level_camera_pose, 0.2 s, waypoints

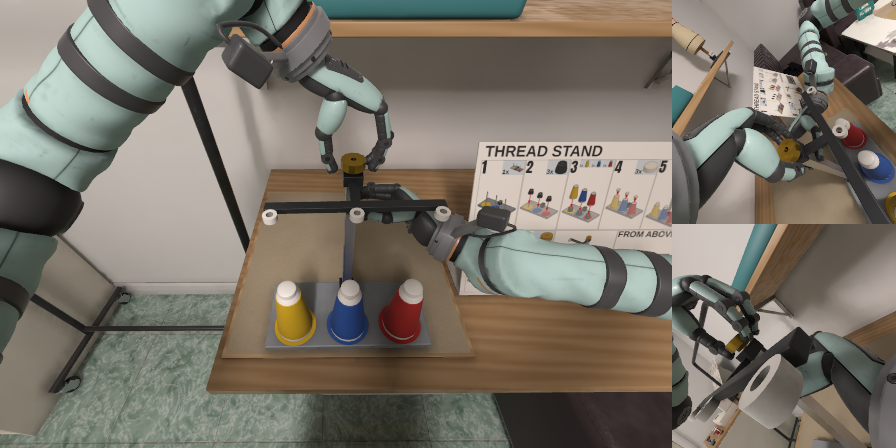R 25 240 278, -100 -5 -7, -7 0 100, 11, tips 13 27 104, 19 50 105, 4 51 105. L 20 172 276, -1 100 -1, -97 -1 -25, 35, tips 13 -15 104, 20 -63 106, 5 -63 106. Base. Head 0 31. Camera 1273, 0 71 71, 100 0 0
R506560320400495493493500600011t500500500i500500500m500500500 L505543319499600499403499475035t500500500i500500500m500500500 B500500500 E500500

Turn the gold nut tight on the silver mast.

R506560320400495493493500600000t501518493i499487496m500497499 L505543319500600499456499410035m501500500 E502500
